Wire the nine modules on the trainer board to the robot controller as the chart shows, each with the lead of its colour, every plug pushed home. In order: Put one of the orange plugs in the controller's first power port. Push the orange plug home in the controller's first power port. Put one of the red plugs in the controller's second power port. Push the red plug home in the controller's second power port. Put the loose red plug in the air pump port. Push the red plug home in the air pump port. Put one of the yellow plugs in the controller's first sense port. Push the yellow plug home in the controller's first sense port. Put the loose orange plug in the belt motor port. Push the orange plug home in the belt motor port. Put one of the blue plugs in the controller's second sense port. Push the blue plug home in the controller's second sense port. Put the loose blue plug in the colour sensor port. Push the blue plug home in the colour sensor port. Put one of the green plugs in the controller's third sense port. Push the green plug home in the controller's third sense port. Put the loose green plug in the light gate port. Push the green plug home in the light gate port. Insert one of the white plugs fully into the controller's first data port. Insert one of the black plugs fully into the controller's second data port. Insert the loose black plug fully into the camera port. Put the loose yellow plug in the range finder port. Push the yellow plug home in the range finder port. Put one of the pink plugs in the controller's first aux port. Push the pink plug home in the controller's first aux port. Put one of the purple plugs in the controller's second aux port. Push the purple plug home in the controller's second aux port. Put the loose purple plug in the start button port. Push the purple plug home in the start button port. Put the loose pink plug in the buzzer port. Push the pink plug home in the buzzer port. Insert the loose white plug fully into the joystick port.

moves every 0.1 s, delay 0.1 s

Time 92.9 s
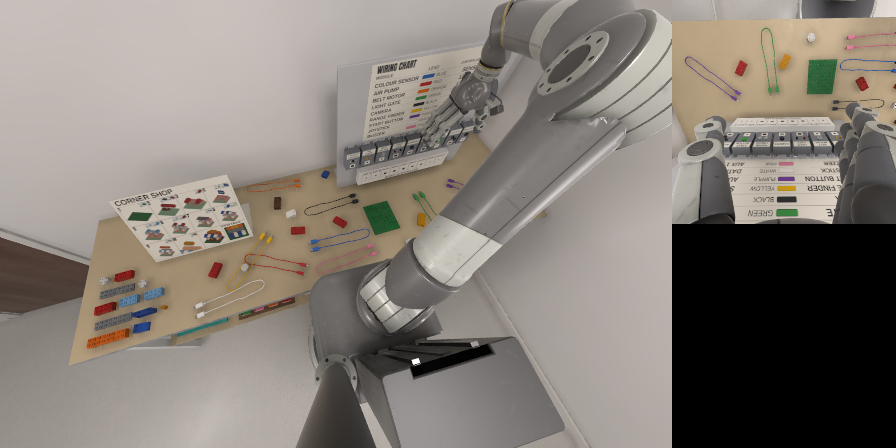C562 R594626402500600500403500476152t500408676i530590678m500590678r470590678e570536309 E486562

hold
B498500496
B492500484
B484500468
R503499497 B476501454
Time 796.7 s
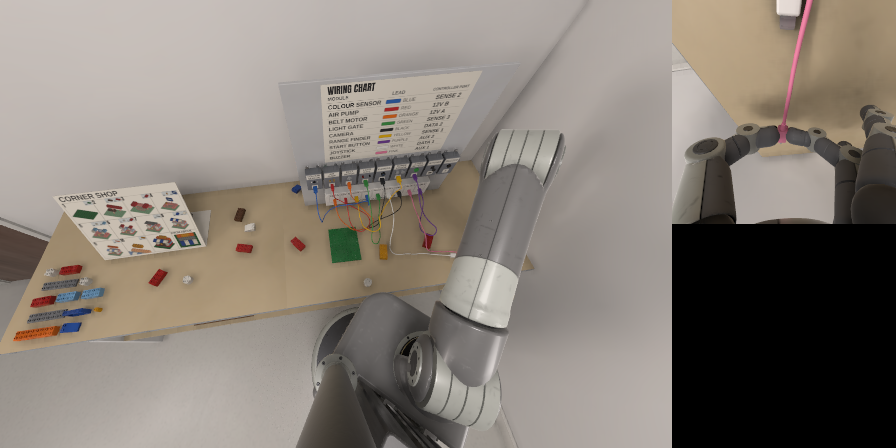C562 R657720334544590506501493600007t500482657i530604672m500512659r470592678e578573320 E533562

R500497500i500494503r500502499
hold
hold
Ri500509495r500508496
Ri500516491r500516491
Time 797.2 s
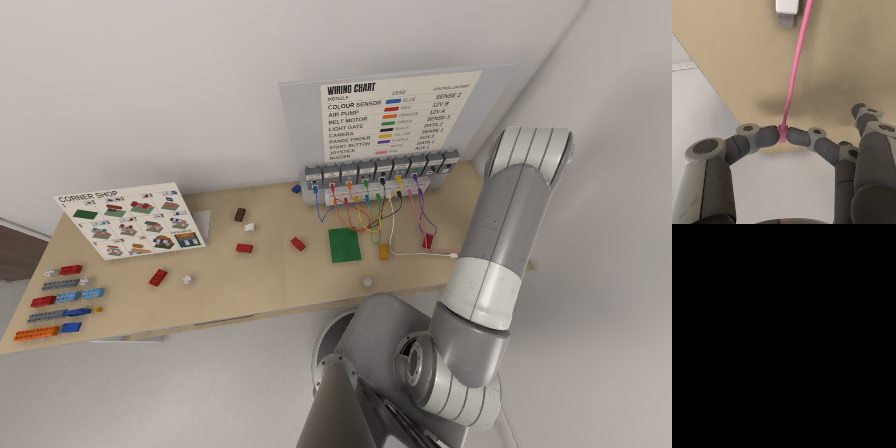C562 R657718334544590505501493600007t500482657i530597676m500513660r470593677e579571318 E533562

Ri500516490r500516491
Ri500515489r500516490
Ri500513490r500514490
Ri500512490r500512491
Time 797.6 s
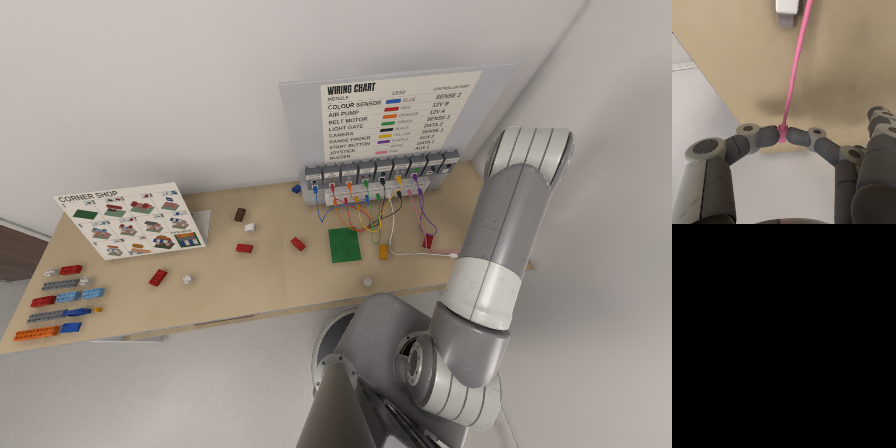C562 R657718334544590505501493600007t500482657i530614665m500513660r470611667e579571318 E533562

Rr500509493
hold
hold
R495496499500497500500
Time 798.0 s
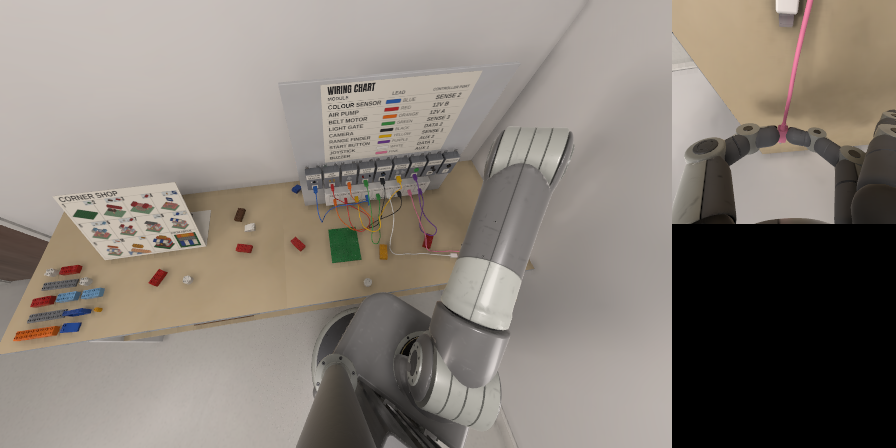C562 R657718334544590505501493600007t500482657i530624658m500513660r470623658e579571318 E533562

R490490499500494500500
R482481498501491500500
R474473497501487500500
R467467496502483500500
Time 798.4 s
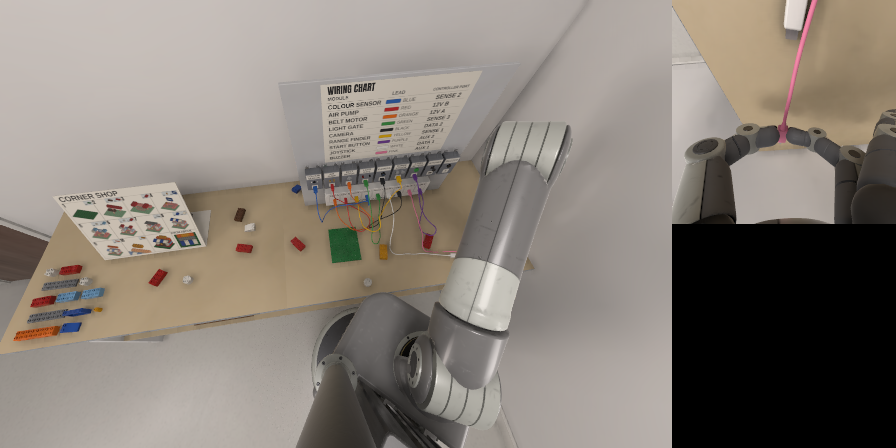C562 R652714333543590510493493599007t500482657i530623658m500513660r470624657e573567317 E533562

R463463495502480500500
R462461495501479501500
R464462497501479501500
R468464502502477501500
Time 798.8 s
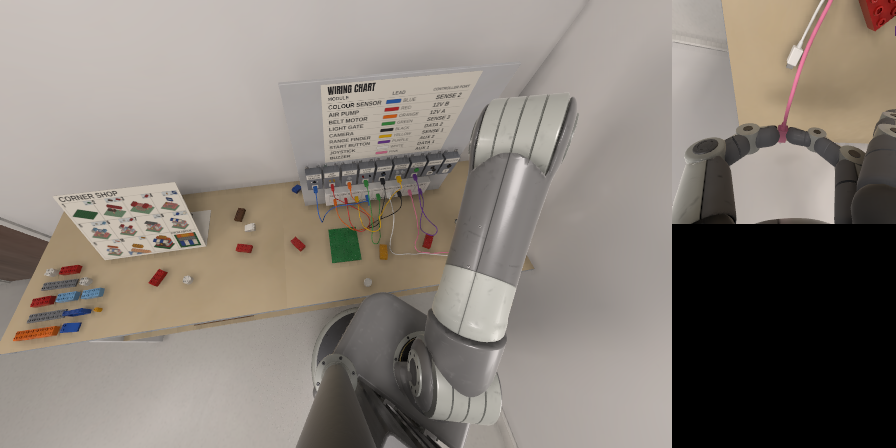C562 R637698332538589524464490593007t500482657i530623658m500513660r470624657e560551309 E533562

R471466508502474502500
R475469515501471503500e511470459
R480470520502469503500e512478466
R483471523502468503500
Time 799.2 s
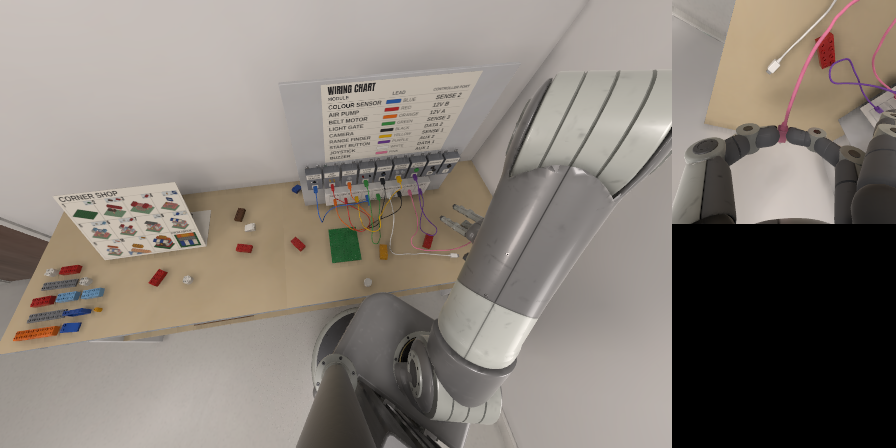C562 R623683335524589539431487572007t500482657i530623658m500513660r470624657e559536292 E533562

R483472524501467503500
R484473525501468503500
R486476527501469504500
R492485533500472503500
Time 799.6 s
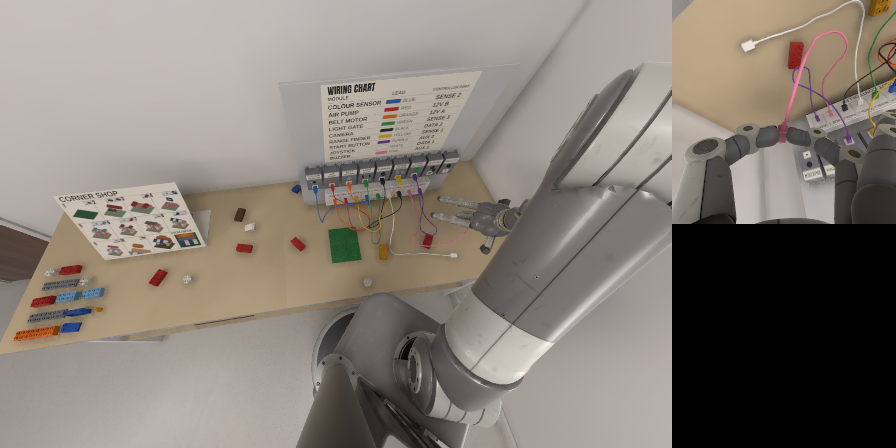C562 R614670346499588547406483530007t500482657i530623658m500513660r470624657e562531284 E533562

R499495539500476503500
R505507545500480503500
R511516550500484502500
R514521552500487501500
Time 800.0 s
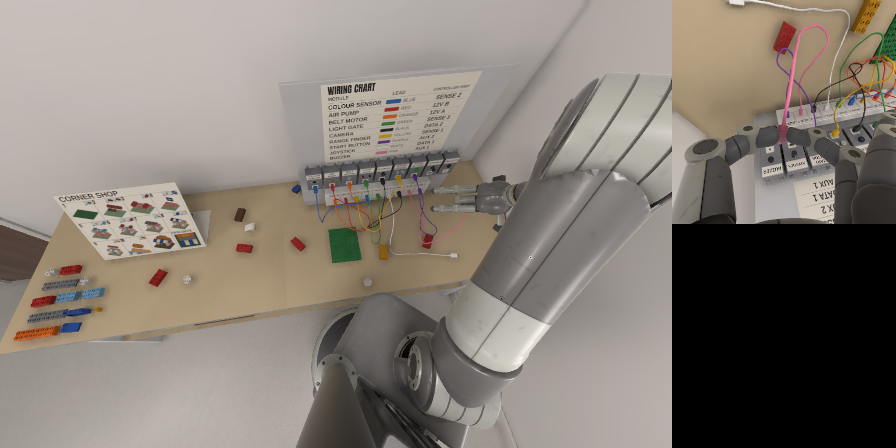C562 R612668362478588542402479494007t500482657i530623658m500513660r470624657e567539294 E533562

R514523553501490501500
R512523548501492501500
R509521541501494501500
R504519534502496500500
